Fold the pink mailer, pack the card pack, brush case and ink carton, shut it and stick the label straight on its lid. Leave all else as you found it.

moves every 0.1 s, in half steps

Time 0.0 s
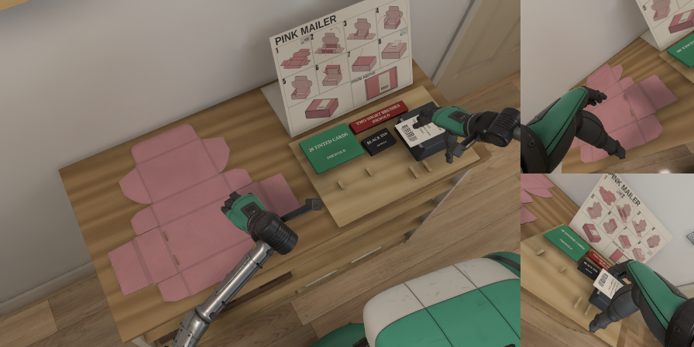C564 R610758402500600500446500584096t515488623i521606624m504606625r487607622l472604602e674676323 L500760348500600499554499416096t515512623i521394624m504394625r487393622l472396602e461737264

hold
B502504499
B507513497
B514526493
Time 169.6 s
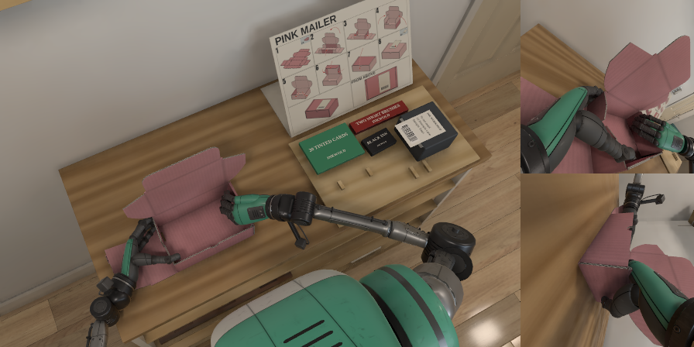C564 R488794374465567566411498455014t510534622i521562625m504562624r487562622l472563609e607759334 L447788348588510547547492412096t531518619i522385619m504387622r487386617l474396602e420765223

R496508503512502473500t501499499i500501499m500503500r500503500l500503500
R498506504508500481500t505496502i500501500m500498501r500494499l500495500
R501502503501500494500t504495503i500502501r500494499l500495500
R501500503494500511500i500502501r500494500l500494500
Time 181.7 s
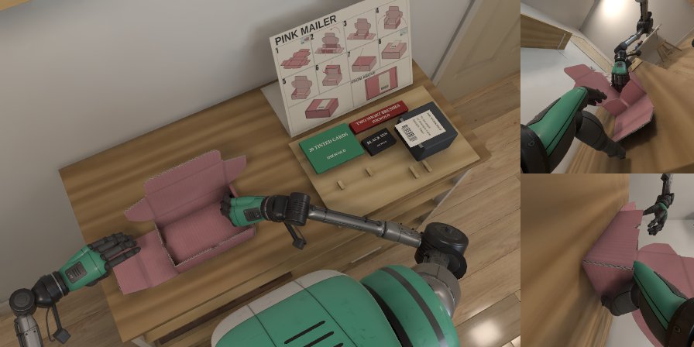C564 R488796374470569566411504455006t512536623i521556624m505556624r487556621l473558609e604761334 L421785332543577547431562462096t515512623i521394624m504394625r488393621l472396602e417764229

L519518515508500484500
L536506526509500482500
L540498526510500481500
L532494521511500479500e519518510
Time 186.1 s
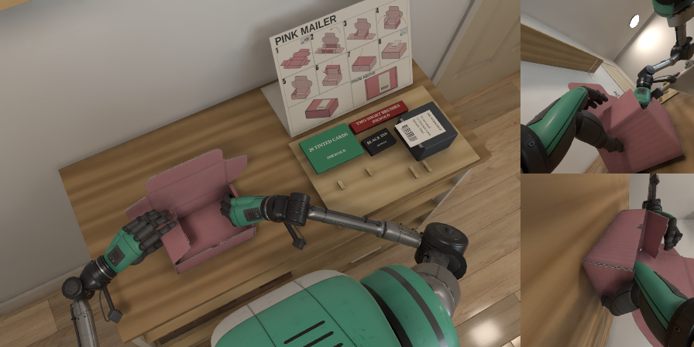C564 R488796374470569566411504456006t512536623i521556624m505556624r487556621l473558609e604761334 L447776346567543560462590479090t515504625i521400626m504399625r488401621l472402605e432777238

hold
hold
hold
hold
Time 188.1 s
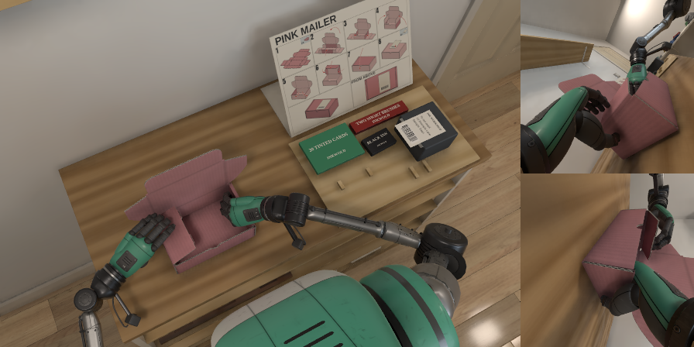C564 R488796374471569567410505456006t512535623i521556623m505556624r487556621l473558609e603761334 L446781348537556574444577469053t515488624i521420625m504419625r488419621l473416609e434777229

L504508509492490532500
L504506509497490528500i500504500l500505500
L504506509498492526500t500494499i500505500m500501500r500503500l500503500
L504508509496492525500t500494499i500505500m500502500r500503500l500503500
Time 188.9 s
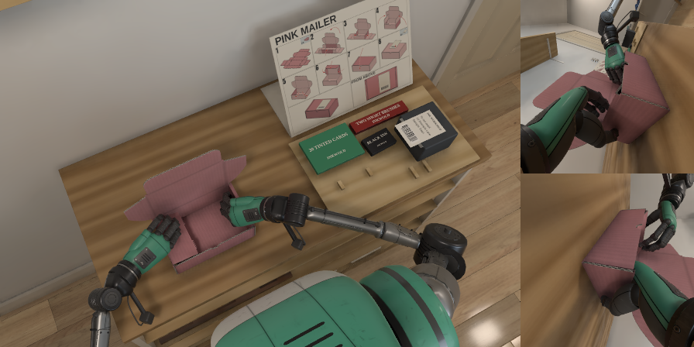C564 R488796374472569567410505456006t512535623i521556623m505556624r487556621l473558609e603761334 L446784349502568573422547458040t516480624i521427625m504423625r488427621l473426609e425770224

L504514509496492534500t499493499i500503500m500502500r500503500l500502500
L504514509496494534500m500502500l500502500
L504516509493496535500t500494499i500503500m500502500r500502500l500502500
L501520507490498536500t500493499m500502500
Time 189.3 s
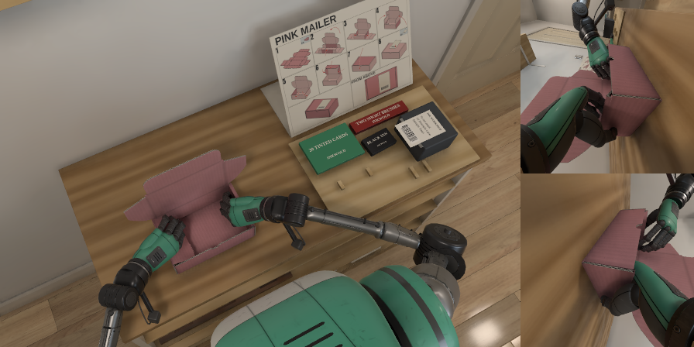C564 R488796374472569567410505457006t512535623i521556623m505556624r487556621l473558609e603761334 L446786350482568571415526454035t514477624i521429625m504425625r488430621l473428609e422768224

L501520507490498536500t501491499i500504499m500503500r500502500l500502500
L498520508491498534500t502490499i500505499m500503500l500502500
L497518505490498527500t502490498i500505499m500503499r500502500l500502500
L494518503491498518500t502489498i500505500m500503500r500502501l500503500
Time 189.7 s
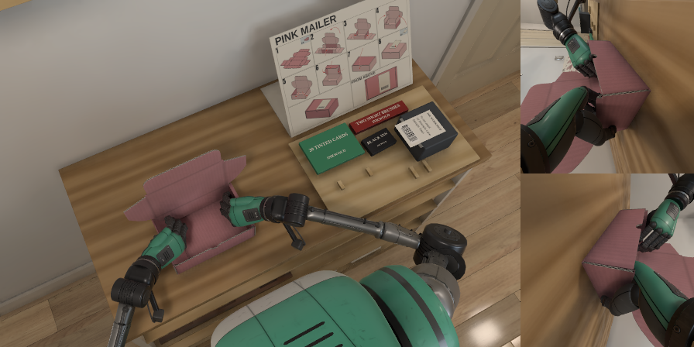C564 R488796374472569567410505457006t511535623i521556623m505556624r487556621l473558609e603761334 L445789350467567567412504452026t514472623i520433624m504429624r488432621l473430609e423769227

L494518503492500511500t502489497i500505499m500503499r500502501
L494516503493500510500t503489498i500505499m500503500r500502500l500502500
L492516502494500508500t503489498i500506499m500503500r500503500l500502500
L492516502t503489498i500507499m500503500
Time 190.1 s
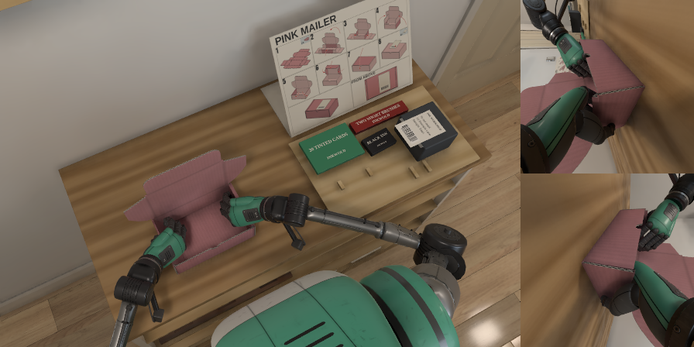C564 R488796374472569567410505457006t511535623i521556623m505556624r487556621l473558609e603762334 L444790350463566565412498452019t514468623i520434625m504433624r488435622l473433609e423769229

L490518502t503488497i500509498m500503500r500502500l500502500
L490518502t503487496i500511497m500503499r500502500l500503500
Lt504487496i500512497m500503499
Lt504487496i500513497m500503499r500502500
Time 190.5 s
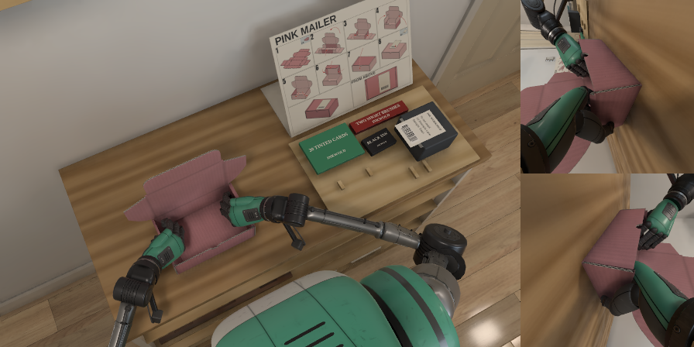C564 R488796374472569567410505457006t511535623i521556623m505556624r487556621l473558609e603762334 L444791349463566565412498452014t513465622i520435624m504436623r488437622l473436609e422769228

Lt504487496
Lt504486496i500513496m500502500l500501500
Li500514496r500501500l500502500
Lm500502500
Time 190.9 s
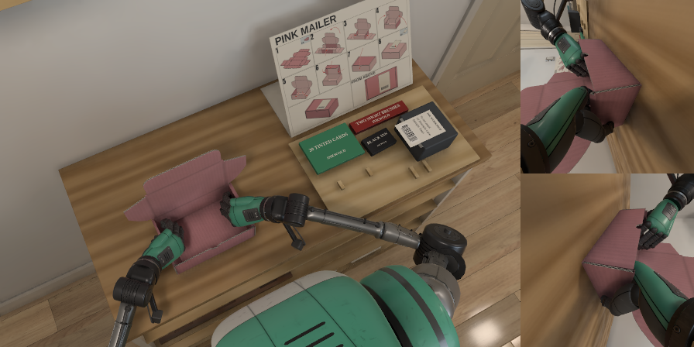C564 R488796374472569567410505457006t511535623i521556623m505556624r487556621l473558609e603762334 L444791349463566565412498452012t513464622i521436625m504438624r488439622l473437609e422769228

Lt505485495i500515496m500503499r500502500
hold
hold
hold
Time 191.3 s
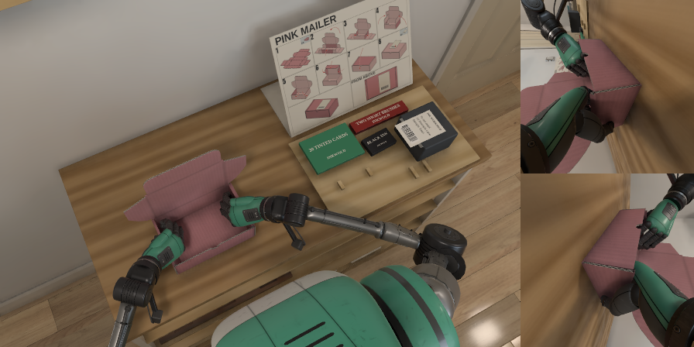C564 R488796374472569567410505457006t511535623i521556623m505556624r487556621l473558609e603762334 L444791349462566565412498452011t513464623i521437625m504439623r488440622l473438609e422769228

hold
L494520506t507477490i499518493m500504498
L496524507t507475489i499519492m500505498
L497524505501500489500t508475489i498519492m500505498r500501500l500502500
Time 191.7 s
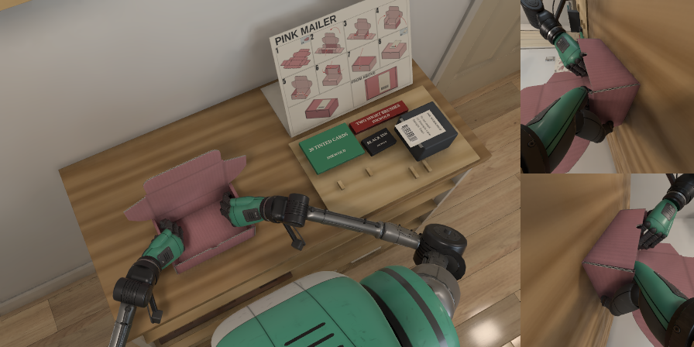C564 R488796374472568567410505457006t511535623i521556623m505556624r487556621l473558609e603762334 L443791349462566565412498452008t513463622i522439624m504440623r488440622l473438609e422769228

L497520505507500479500i498518493
L495516504511500472500
R501528503 L495514504511500472500r500505498
L494512506508500481500
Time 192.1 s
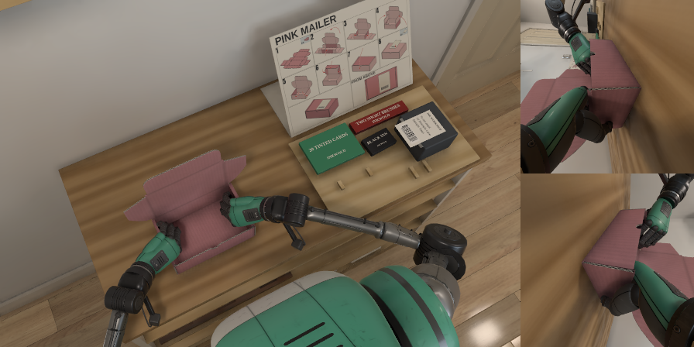C564 R488796374472569567410505457006t511535623i521556623m505556624r487556621l473558609e603761334 L443792349474566571414517452007t511462622i520441624m504439623r488439622l473439609e422767224

Lt512475490i500516494m500506498r500507497
Ll500502499
hold
hold
L498516508493500505500t507487496i500508497m500503499r501504499l500501500
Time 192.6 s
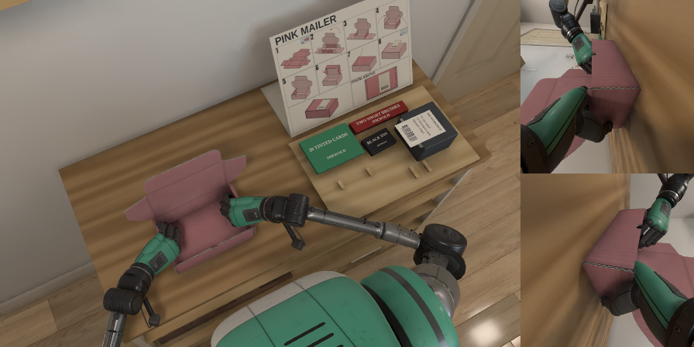C564 R488796374472569567410505457006t511535623i521556623m505556624r487556621l473558609e603762334 L443792349474565571414518453007t511462622i520441625m504439624r487439622l472440609e421767223

L500518509488500514500t500500499i500501500m500501500r500501500l500499500
L500520509484498521500t500501500i500499500m500499500r500499500l500498500
L500520509482498525500t500501500i500499500m500498500r500497500l500497500
L499512506482498525500t501501500i500499500m500497500r500496500l500497500
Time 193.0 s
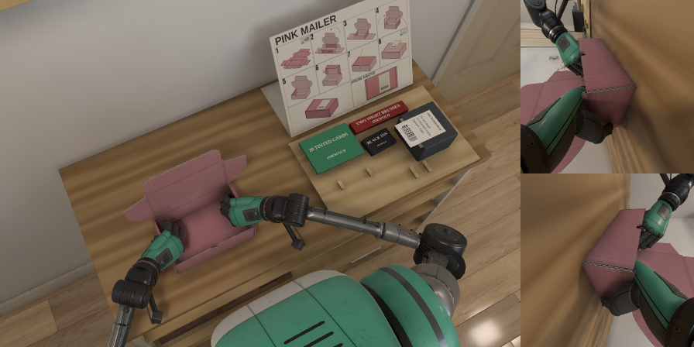C564 R488796374472569567410505457006t511535623i521556623m505556624r487556621l473558609e603762334 L443794350464567565413500452013t510466623i520437625m504438624r487438622l472438609e422769227

L500508504486500522500t505504502m500500502r500505499l500502501
Li501500500m500502502l500504500
L498502504499500497500i501500500l500505500
L495498502508500481500m500505500r500505500l500505500
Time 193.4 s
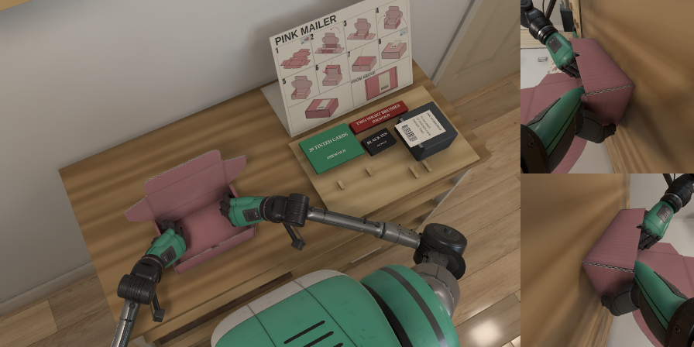C564 R488796374471569567410505456006t511535623i521556623m505556624r487556621l473558609e603762334 L444794350461567563413494452018t515470624i521436625m504438626r487443622l472442609e423769230

L493498501515500472500t500499500m500501500r501500500l500502500
L493498501519500469500t501486496i500507498m500504498r501502499l501499500
L492498502518500471500t503474491i499513496m501507496e497490471
L492500502510500481500t504468486i499517494m501510495r500506497
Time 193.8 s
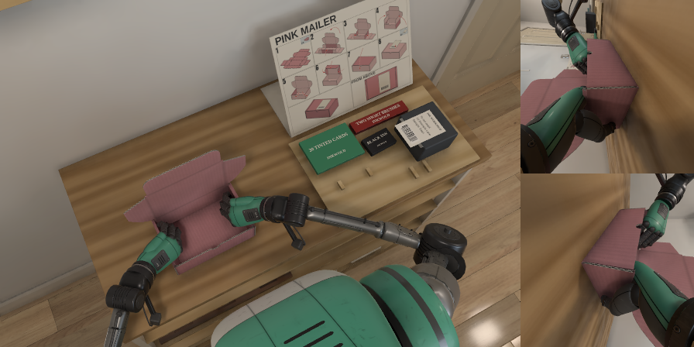C564 R488796374471569567410505456006t511536623i521556623m505556624r487556621l473558609e603761334 L444793349474567570414517452011t515466624i521440624m504440625r488440622l473441609e422767224

Li499513495r500507497l500502499
L495498504504500497500t504469486i499512496m500509496
hold
hold
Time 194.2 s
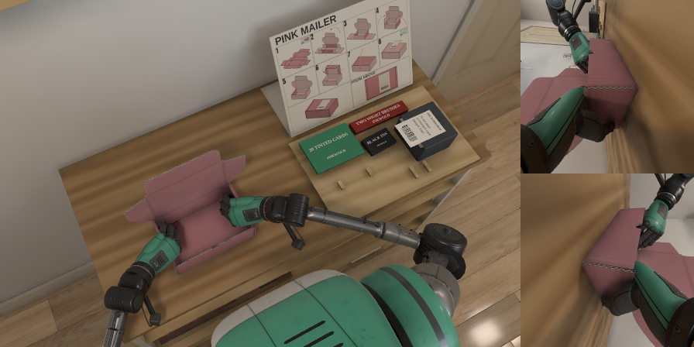C564 R488796374471569567410505456006t511536623i521556624m505556624r487556621l473558609e603761334 L443793349475567570414517452008t514465624i520442624m504441625r487441622l473440609e422767224

L497500505499500506500t502484495i500505498m500504499r501504499l500502500
L499504506494500515500t501500500i500500499m501500500r501500500l501500500
L500506504490500522500t500501500i500499500m500499500r500499500l500499500
L502508505487500525500t500502500i500499500m500498500r499498500l500497500
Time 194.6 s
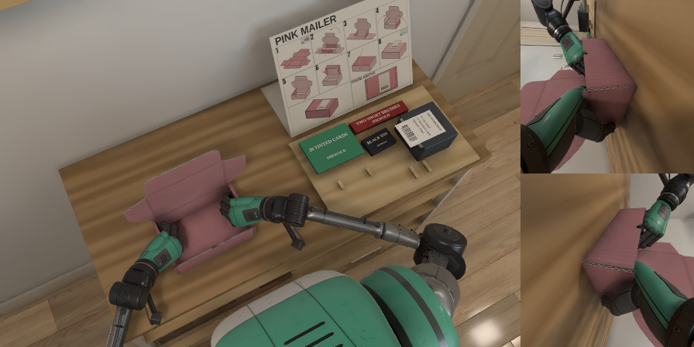C564 R488796374471569567410505456006t511536623i521556623m505556624r487556621l473558609e603761334 L443794349467567566413505451012t515467624i520439625m504439625r488440622l473440609e422768226

L499508506486500526500t500502500i500499500m500498500r499497500l499497500
L499506506488500523500t501495499i500501500m500502499r500504499l499503500
L498502504494500511500t502482495i500508498m500506498
L498500504502500496500t504471488i500515495m500509496l500503500
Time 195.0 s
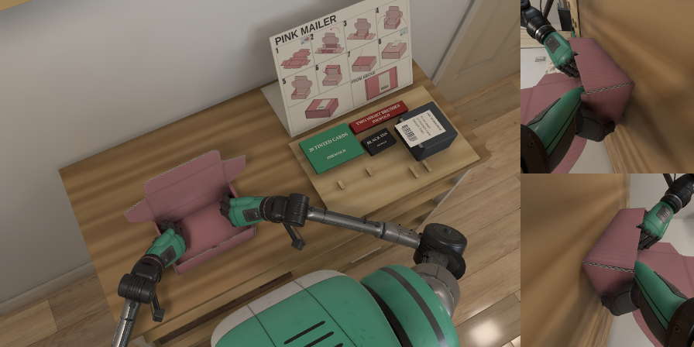C564 R488796374471569567410505456006t511536623i521556623m505556624r487556621l473558609e603761334 L443794349459567562413491452009t515464624i521439625m504440625r487443621l472441609e423769230

L496498503509500482500t504469486i500517494m500509497
L499498502517502473500m500509497r501505498l500501500
L499496502520502467500
L496494503519502469500i498512495
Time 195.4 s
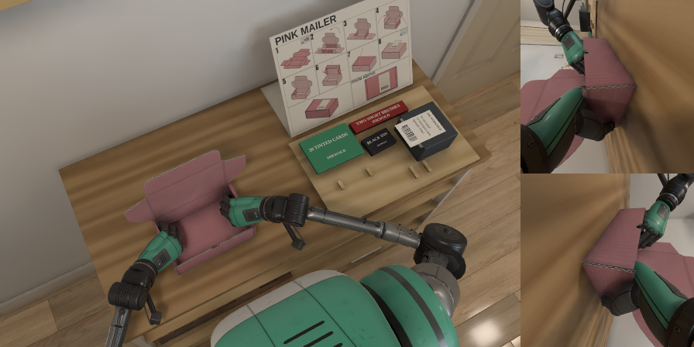C564 R488796374471569567410505456006t511536623i521556623m505556624r487556621l473558609e603761334 L443794349471568568413512451006t515464624i522443624m504442625r488442622l472441610e422768226

L496496503513502480500t504469485m501507496l500502499
Li499509496
Ll500505499
Lt505469485
hold
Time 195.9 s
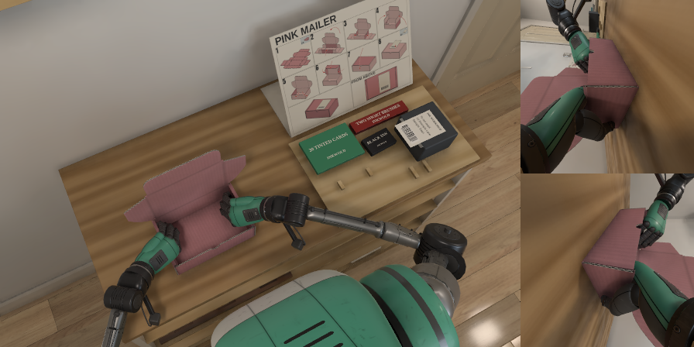C564 R488796374471569567410505456006t511536623i521556623m505556624r487556621l473558609e603761334 L443793349475568569414517452006t514464624i521444624m505442625r488441622l473439610e421766224

L498508504
L498524504504500500500
L498536504504500502500i499508497
L498546504r501508497
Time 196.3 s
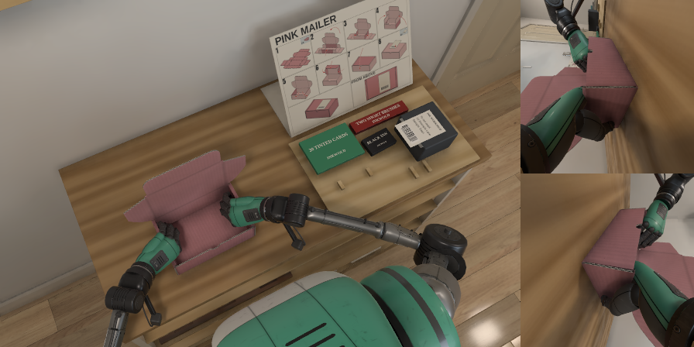C564 R488796374471568567410505456006t511536623i521556624m505556624r487556622l473558609e603761334 L443794349473567569415517450004t513464624i521445623m505443624r488441622l473439610e422767224

R500530504 L498548504i499510495r500506498l500505499
Rt505515496i499497499m500497500r500498499l500499500 L498544504i500509496
hold
R500532504
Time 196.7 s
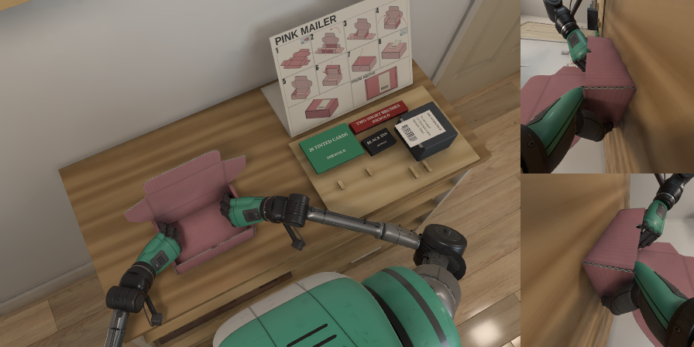C564 R488796374472569567410505456005t511536623i520556624m504556624r487556621l473557609e603762334 L443795349473568568415516450004t511463623i521445623m505443624r487441622l472438610e422767224

Rt505515495i500497499 L498538504
hold
R502530505l500499500
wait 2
L500534504502506508500t506476490i499506498m500505498
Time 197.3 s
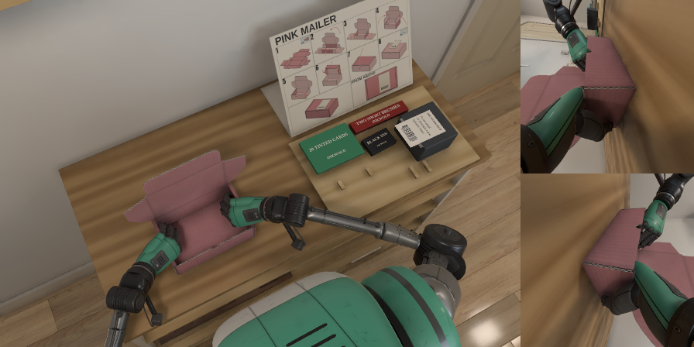C564 R488796374472569567410505457005t511536623i520556624m504556625r487556621l473556609e603762334 L443795349473568568415516450004t511463623i521445623m505443624r487441622l472438610e422767224

L502530505497506519500t506481493i499504499m500503499r501505498l501505499
L501532507496506520500t505484495i500502499
L501540507498504512500t505487496i500502499m500502499r501504499
L500544504t504488496i500501499
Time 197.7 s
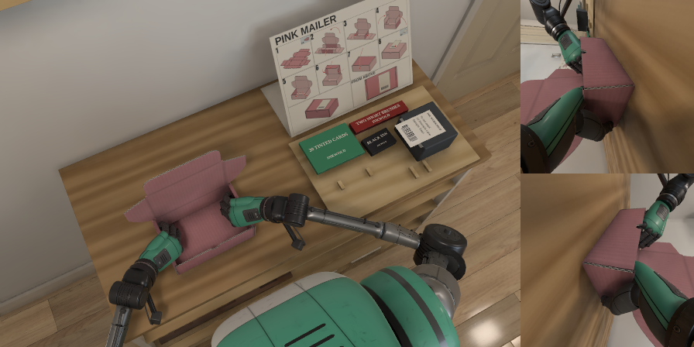C564 R488796374472569567410505456005t511536623i520556624m504556625r487556621l473556609e603761334 L443795349468569565413506451005t512463623i521444624m505442625r487442622l472441610e422768227

R500530504 Lt504489497r500503499l500502499
Lt505490497i500501500m500501499
Lt505491497i501500500
Ll501501500
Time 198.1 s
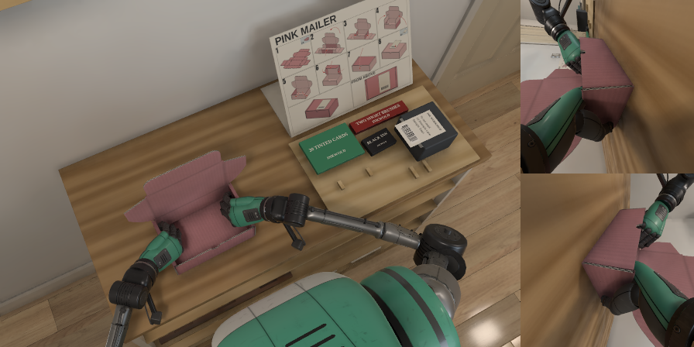C564 R488796374472569567410505456005t511536623i520556623m504556625r487556621l473556609e603761334 L443795349469569565413507451006t511464623i521443624m505443624r487443622l472442609e422768227

Lt505491498
hold
Li499500500
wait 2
L497540505
R500524504504498502500 L498532504504500505500t505486496i500502500m500501500
R499514502502500501500 L496518503502500501500t505485495i500503499m500502500
